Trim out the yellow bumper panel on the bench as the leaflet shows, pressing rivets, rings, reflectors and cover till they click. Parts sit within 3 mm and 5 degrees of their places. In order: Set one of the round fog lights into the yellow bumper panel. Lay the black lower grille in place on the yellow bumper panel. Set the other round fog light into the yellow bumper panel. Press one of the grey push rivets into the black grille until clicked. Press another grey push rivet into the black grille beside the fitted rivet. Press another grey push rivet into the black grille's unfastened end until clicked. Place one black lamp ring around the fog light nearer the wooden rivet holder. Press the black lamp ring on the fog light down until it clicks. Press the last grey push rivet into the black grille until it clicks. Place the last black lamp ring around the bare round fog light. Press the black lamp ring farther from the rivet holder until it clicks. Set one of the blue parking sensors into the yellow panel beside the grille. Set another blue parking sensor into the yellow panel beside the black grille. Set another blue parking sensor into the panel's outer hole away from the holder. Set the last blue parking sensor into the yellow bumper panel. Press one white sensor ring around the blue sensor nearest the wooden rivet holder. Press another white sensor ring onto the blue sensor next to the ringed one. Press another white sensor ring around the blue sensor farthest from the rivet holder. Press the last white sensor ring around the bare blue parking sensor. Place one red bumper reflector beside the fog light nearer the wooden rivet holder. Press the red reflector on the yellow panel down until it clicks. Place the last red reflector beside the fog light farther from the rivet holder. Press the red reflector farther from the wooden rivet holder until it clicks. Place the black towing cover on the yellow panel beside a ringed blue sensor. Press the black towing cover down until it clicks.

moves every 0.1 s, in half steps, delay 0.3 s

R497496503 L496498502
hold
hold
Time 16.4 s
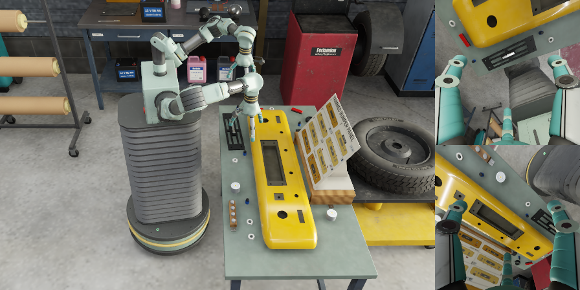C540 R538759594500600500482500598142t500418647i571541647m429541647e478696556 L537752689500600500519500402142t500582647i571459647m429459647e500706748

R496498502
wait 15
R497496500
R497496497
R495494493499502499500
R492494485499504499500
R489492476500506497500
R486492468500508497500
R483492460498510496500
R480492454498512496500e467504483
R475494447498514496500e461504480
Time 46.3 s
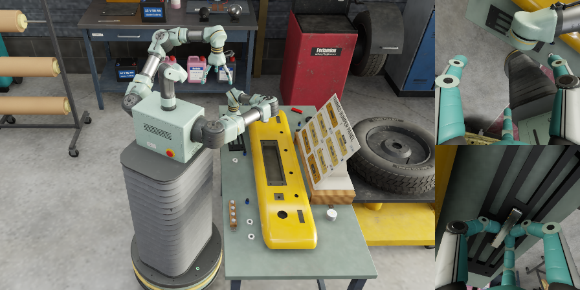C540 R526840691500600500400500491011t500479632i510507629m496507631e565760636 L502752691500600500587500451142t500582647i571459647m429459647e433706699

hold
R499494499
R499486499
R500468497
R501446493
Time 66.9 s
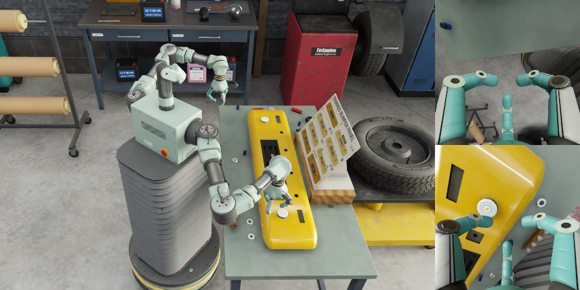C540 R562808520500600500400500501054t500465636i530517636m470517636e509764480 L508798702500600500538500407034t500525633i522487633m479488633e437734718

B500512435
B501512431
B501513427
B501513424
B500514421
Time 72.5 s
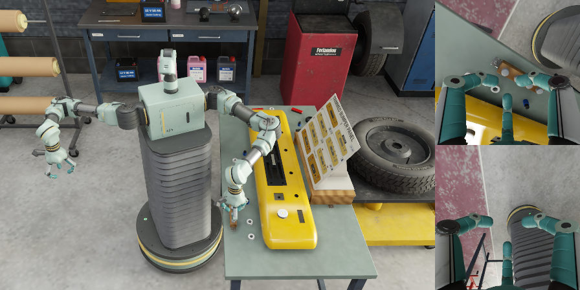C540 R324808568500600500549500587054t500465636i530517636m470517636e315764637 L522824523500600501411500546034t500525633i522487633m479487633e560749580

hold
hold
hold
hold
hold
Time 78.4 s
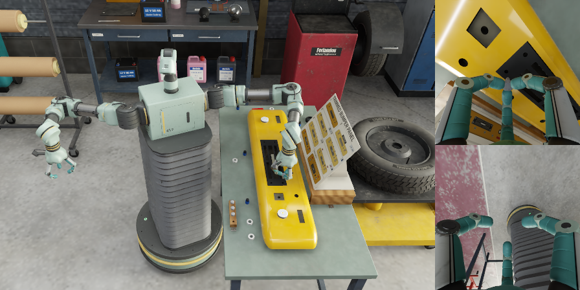C540 R324808568500600500549500587054t500465636i530517636m470517636e315764637 L582812571500600500403500524012t500515632i512493632m489493632e591743640

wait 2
L501514501
L504528501499500501500
L504538501
L504536501
L501532501i473514471
L499530501
L499520501
L499512501
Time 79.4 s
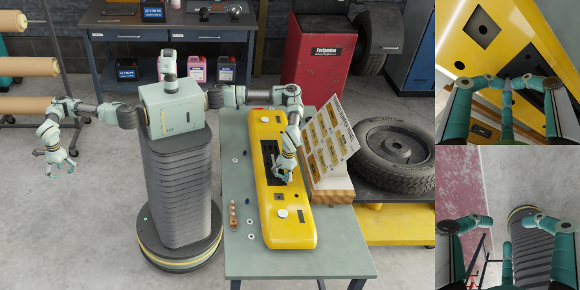C540 R324808568500600500549500587054t500465636i530517636m470517636e315764637 L583817571500600500403500524012t500515632i512493632m489493632e591745640

hold
hold
hold
L500508503
L500518503
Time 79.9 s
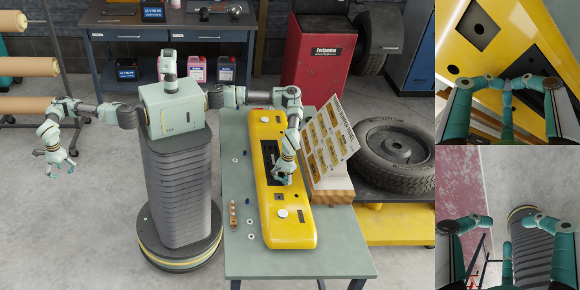C540 R324808568500600500549500587054t500465636i530517636m470517636e315764637 L583821571500600500403500524012t500515632i512493632m489493632e591747639

L500528503
L499532501
L499532501
L500538503
L500538503i474516473m526516473
L503534503
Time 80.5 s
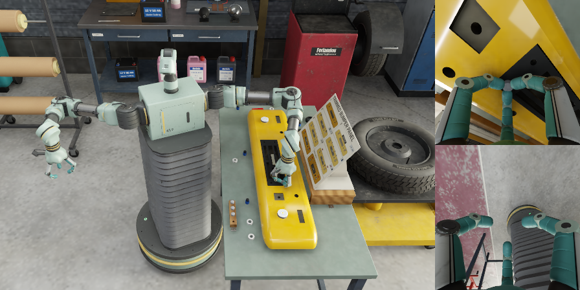C540 R324808568500600500549500587054t500465636i530517636m470517636e315764637 L583824571500600500403500524012t500515632i512493632m488493632e591748639

L503520503
L503504503
L502496504
L500490503
hold
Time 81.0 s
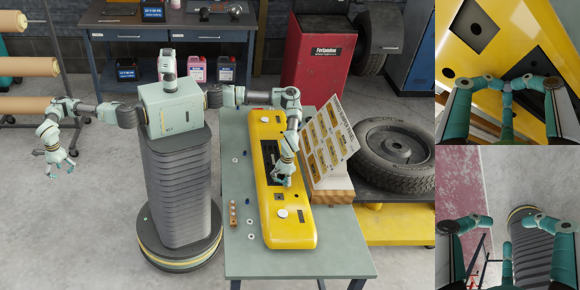C540 R323809569500600500549500587054t500465636i530517636m470517636e315764636 L583824571500600498403501524013t500515631i512492631m488493631e591749639

hold
hold
hold
Lt500489493i485509488m515509488
L500492503t500500499i499500500m501500500
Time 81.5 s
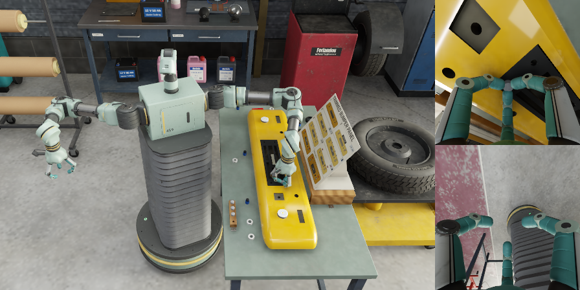C540 R324808568500600500549500587054t500465636i530517636m470517636e315764636 L583824571500600500403500524012t500515632i511493632m488493632e591748639

L500476503t500502500i501499500m499499500
L494460500500498500500t500503500i502498500m497498500
L471448493500490500500t500504499i503498499m496498499
L441448481500478500500t500509500i509495500m491495500
L404456466500464500500t500507500
L375470456500454500500t500505501i507497500
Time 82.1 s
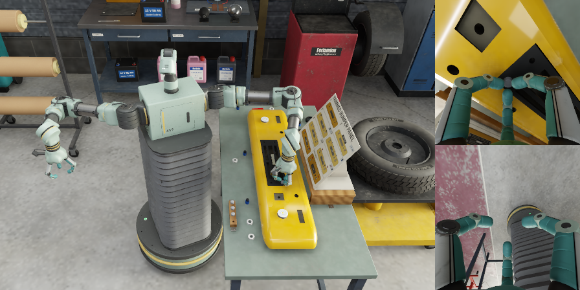C540 R324808568500600500549500587054t500465636i530517636m470517636e315764637 L583820571500600500403500523016t500517632i512492633m487492632e591747640

L353484450500446500500
L344496449500442500500
L341506449500440500500
L342516447500440500500
L346528449500442500500
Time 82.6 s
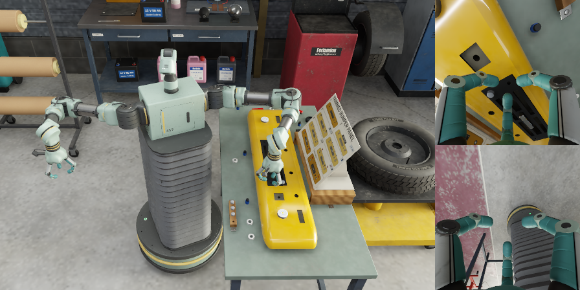C540 R324808568500600500549500587054t500465636i530517636m470517636e315764637 L563814564500600500400500499034t500525633i521487632m479488632e590744630

L351540450500444503500
L371552457499452501500
L395558466499460501500
L430560479499472501500
L458554489
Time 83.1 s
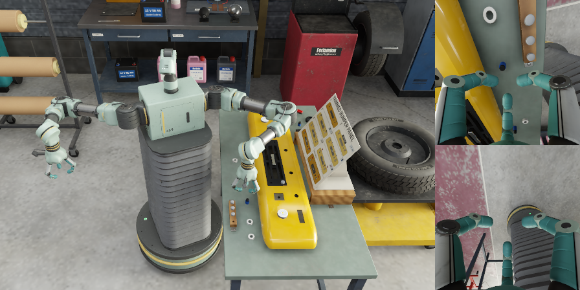C540 R324808568500600500549500587054t500465636i530517636m470517636e315764637 L534818553501600500408501462034t500525633i522487632m479488633e581748607

L480538498
hold
hold
hold
hold
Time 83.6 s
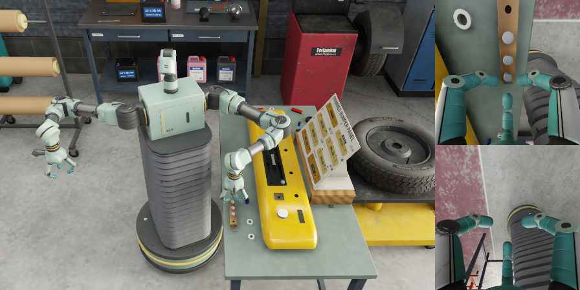C540 R324808568500600500549500587054t500465636i530517636m470517636e315764637 L522829549500600500414500448034t500525633i522487632m479488633e574757595

L501498501
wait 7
L503498503
hold
hold
L502516504t500494500i496502500m504502500
L502532504
L502538504t500494500i496503500m504502500
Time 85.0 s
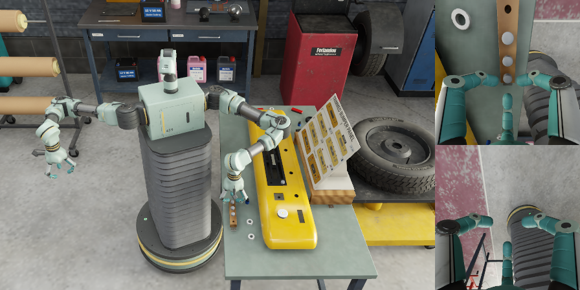C540 R324809568500600500549500587054t500465636i530517636m470517636e315764637 L522829549500600500414500448034t500525633i522487632m479488633e574757595

L503530503t500496500i496503500m504502500
L501516501t500497500i496503500m504502500
Lt500497500i496502500m504502500
Lt500496500i496502500m504503500
Lt500496500i496502500m504503500
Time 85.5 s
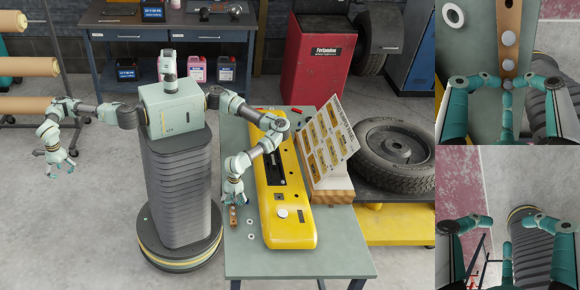C540 R324809568500600500549500587054t500465636i530517636m470517636e315764637 L522835549500600500414500448022t500518633i517491633m483490633e574760595

Lt500501500i496502500m504503500
Lt500497498i495503497m505503497
Lt500488491i485509487m516509487
Lt500480484i477513476m524513475
Lt500478482i475514473m526514472
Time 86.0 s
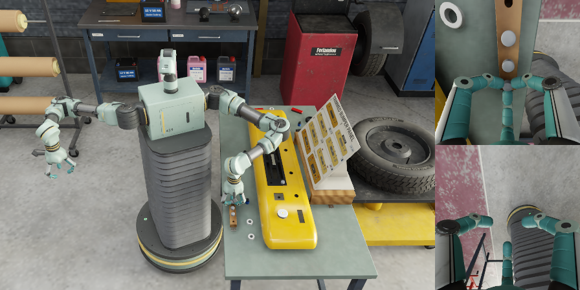C540 R324809568500600500549500587054t500465636i530517636m470517636e315764637 L522835549500600500414500448014t500516633i513493633m487493633e574761595

Lt500482486i478513478m522513478
Lt500485489i481511483m519511483
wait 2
L500492503
L500488503
L500478503
L501472501
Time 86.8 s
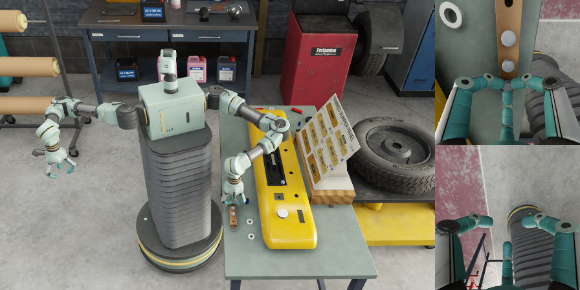C540 R324809568500600500549500587054t500465636i530517636m470517636e315764637 L522835549500600500414500448012t500514632i512493632m488493632e574761595

L501464501
L501460501
L501454501
L502450504
L504442504
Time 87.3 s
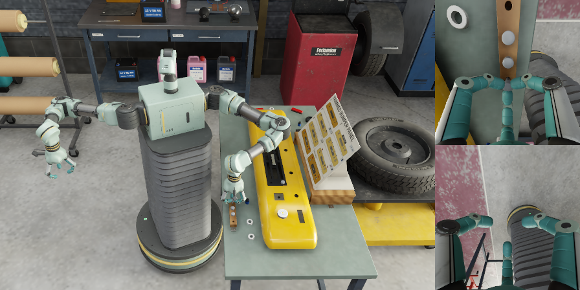C540 R324809568500600500549500587054t500465636i530517636m470517636e315764637 L522831549500600500414500448012t500514632i512493632m488493632e574759595

L512438508
L539432520
L571432535
L608438553
L636450568
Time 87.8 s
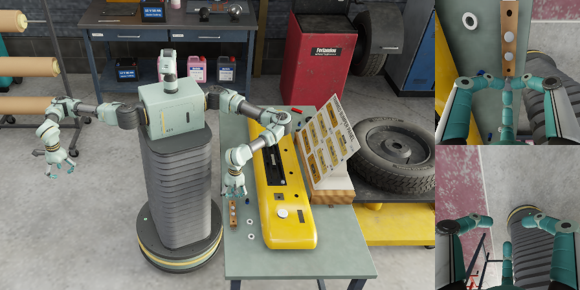C540 R324809568500600500549500587054t500465636i530517636m470517636e315764637 L523821549500600500415500448012t500514632i512493632m488493632e575753596

L655464577
L659476578
L650486573
L633496565
L604504552i482512483m519512482
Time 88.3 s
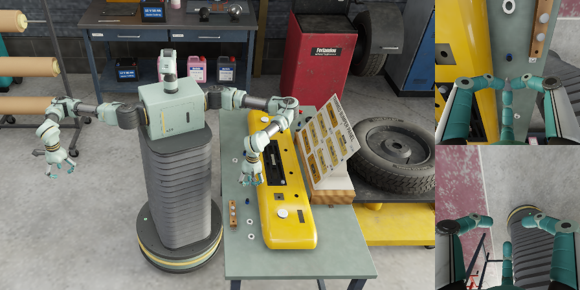C540 R324808568500600500549500587054t500465636i530517636m470517636e315764637 L544811560500600499414499448012t500514632i512493632m488493632e585746614

L578508539
L548506525
L525504515
hold
hold
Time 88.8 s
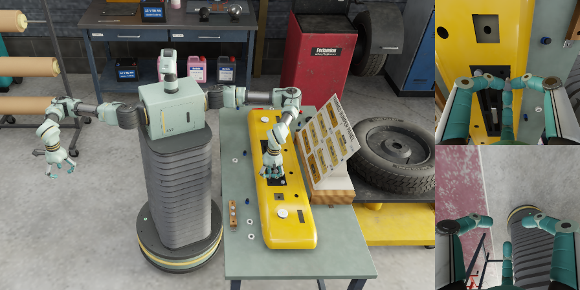C540 R324808568500600500549500587054t500465636i530517636m470517636e315764637 L567811570500600500414499448012t500514632i512493632m488493632e591746636

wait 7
L499498501
hold
hold
L500514497
L500528494
L500538494
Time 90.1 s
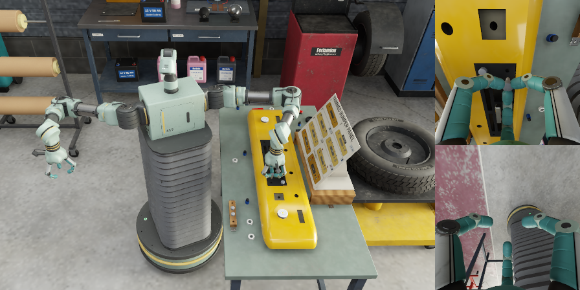C540 R324808568500600500549500587054t500465636i530517636m470517636e315764637 L569812571500600500414500448012t500514632i512493632m488493632e591746638

L500536497
L499534501
L500530503
hold
L500512503
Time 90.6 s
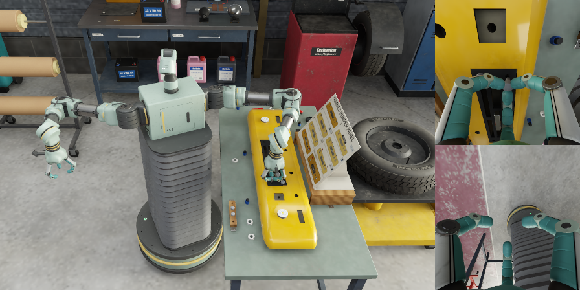C540 R324808568500600500549500587054t500465636i530517636m470517636e315764637 L569817570500600500414500448012t500514632i512493632m488493632e591749637

hold
hold
hold
hold
L499508501i482513483
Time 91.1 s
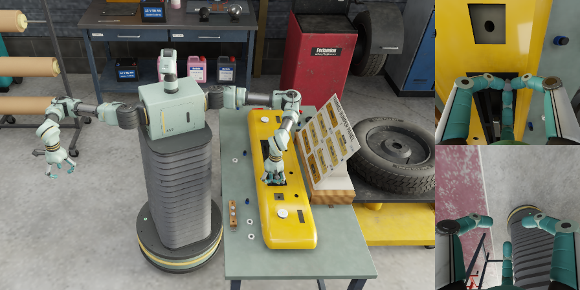C540 R324808568500600500549500587054t500465636i530517636m470517636e315764637 L569821571500600500414500448012t500514632i512493632m488493632e591750636

L499518501
L499528501
L501530501t500484488i481514481m520513481
L501532501t500485489i482513483m519512482
L501538501t500483488i480515480m521514480
L501540501t500481485i476514477m524514477
L501534501t500480484i474515474m526515474
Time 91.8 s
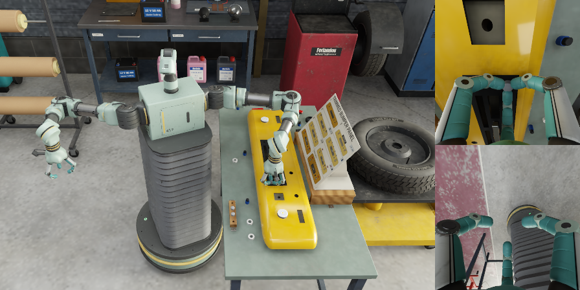C540 R324808568500600500549500587054t500465636i530517636m470517636e315764636 L568824571500600500414500448012t500514632i512493632m488493632e591752636

L501520501i474515475m526515475
L501504501t500480485m526516476
L501496501
L501490501
hold
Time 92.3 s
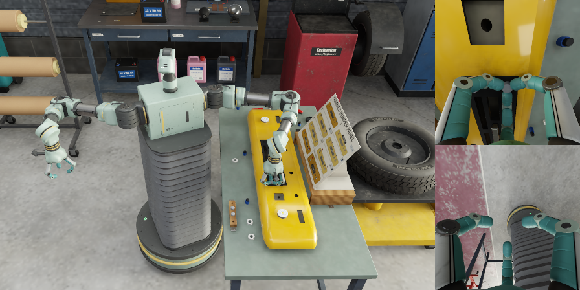C540 R323809569500600500549500587054t500465636i530517636m470517636e315764636 L568824571501600498414500448013t500514631i512492630m488492630e591752636

hold
Lt500480483m526515473
hold
L500492500500498500500
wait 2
L500494500t500484487i479512481m521512480
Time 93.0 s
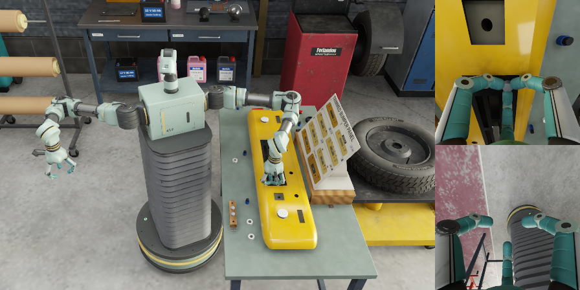C540 R324808568500600500549500587054t500465636i530517636m470517636e315764636 L568824571500600500414500448012t500514632i512493632m488493632e591752636

L500492500t500494496i492505494m508505494
L500476500t500501500i501500500m499500500
L496458499t500502500i502499500m498499500
L472444483t500504500i503498500m497498500e493466475
L442444466t500505500i505497500m496498500e486464444
L405458440t500509500i508495500m492495500e476470405
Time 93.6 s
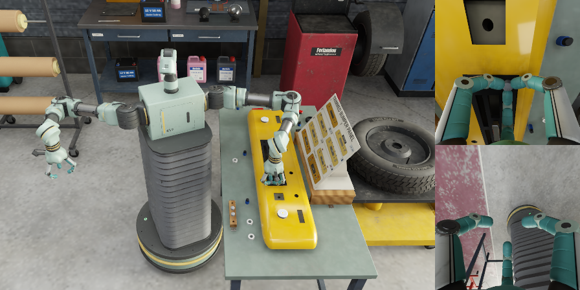C540 R324808568500600500549500587054t500465636i530517636m470517636e315764637 L569823571500600500415500448013t500515633i512493632m487493633e591752636

L379472422e467482380
L362490411e454496360
L356506408
L355522410
L359538414
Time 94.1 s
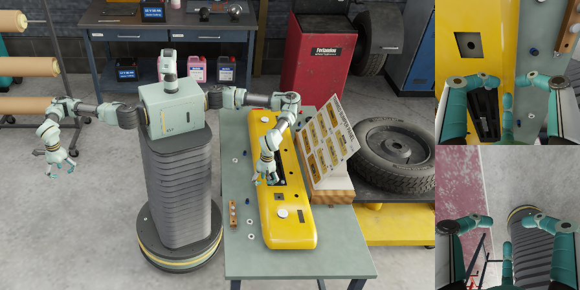C540 R324808568500600500549500587054t500465636i530517636m470517636e315764637 L555814561500600500415500448031t500524632i520488632m480488632e589746625

L376552425
L401564439
L433566460
L461560478
L483540489
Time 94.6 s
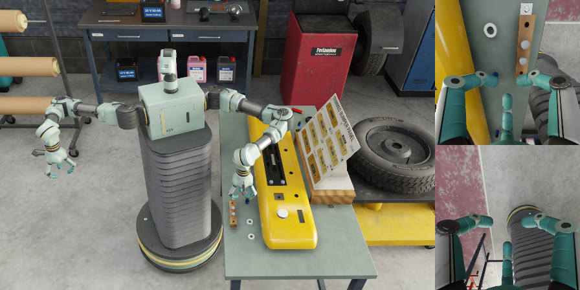C540 R324809568500600500549500587054t500465636i530517636m470517636e315764637 L529820544500600501415501448034t500525632i521487632m478487632e576749598

hold
L499508501
hold
hold
hold
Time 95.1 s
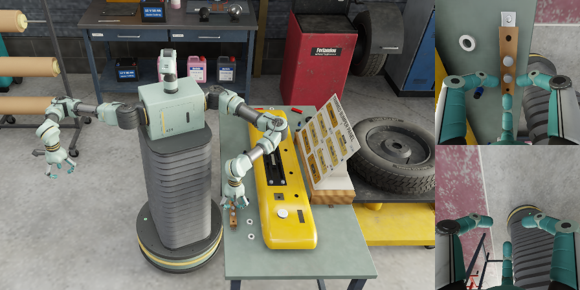C540 R324808568500600500549500587054t500465636i530517636m470517636e315764637 L522829540500600500415500448034t500525632i521487632m478487632e570756590

hold
hold
hold
L503496503
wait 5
L500516503t500494500i497503500m504502500
L499532504
L499538504m504502500
L500530503t500497500i496502500m504503500
